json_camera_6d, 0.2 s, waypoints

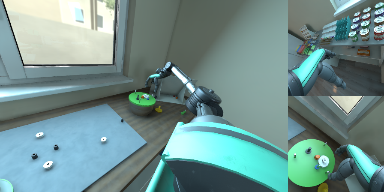R 54 -61 798, -20 86 47, -67 -47 57, 74, tips 15 3 124, 23 92 125, 6 92 125, -10 40 66, -22 39 60. L -516 297 -194, -17 88 44, 99 16 6, 96, tips 15 12 123, 21 -106 124, 4 -106 125, -13 -107 122, -28 -104 102. Base. Head -59 20. Camera 479, 17 -88 -44
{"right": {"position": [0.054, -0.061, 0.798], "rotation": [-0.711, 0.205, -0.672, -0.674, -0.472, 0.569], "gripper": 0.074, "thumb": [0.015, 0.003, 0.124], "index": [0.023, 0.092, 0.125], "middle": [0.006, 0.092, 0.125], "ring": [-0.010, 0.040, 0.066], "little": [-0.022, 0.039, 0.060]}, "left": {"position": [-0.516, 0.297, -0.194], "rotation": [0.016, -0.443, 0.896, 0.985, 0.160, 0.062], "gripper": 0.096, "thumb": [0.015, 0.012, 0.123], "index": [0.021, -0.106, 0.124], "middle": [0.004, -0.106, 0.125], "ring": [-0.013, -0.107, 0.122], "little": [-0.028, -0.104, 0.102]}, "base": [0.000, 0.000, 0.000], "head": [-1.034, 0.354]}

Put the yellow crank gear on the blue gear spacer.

{"right": {"position": [0.085, -0.043, 0.809], "rotation": [-0.806, 0.134, -0.576, -0.558, -0.494, 0.667], "gripper": 0.053, "thumb": [0.015, 0.015, 0.124], "index": [0.023, 0.080, 0.125], "middle": [0.006, 0.080, 0.125], "ring": [-0.010, 0.040, 0.066], "little": [-0.022, 0.039, 0.060]}, "left": {"position": [-0.515, 0.296, -0.194], "rotation": [0.016, -0.443, 0.896, 0.985, 0.160, 0.062], "gripper": 0.096, "thumb": [0.015, 0.012, 0.123], "index": [0.021, -0.106, 0.124], "middle": [0.004, -0.106, 0.125], "ring": [-0.013, -0.107, 0.122], "little": [-0.028, -0.104, 0.102]}, "base": [0.000, 0.000, 0.000], "head": [-1.032, 0.355]}
